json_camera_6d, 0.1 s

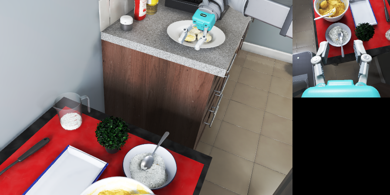R 123 -155 755, -52 83 -19, -81 -42 40, 40. Camera 766, 7 -76 -65
{"arm": {"position": [0.123, -0.155, 0.755], "rotation": [-0.255, -0.361, -0.897, -0.813, -0.423, 0.401], "gripper": 0.040}}

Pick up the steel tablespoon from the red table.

{"arm": {"position": [0.122, -0.136, 0.772], "rotation": [-0.255, -0.361, -0.897, -0.813, -0.423, 0.401], "gripper": 0.040}}
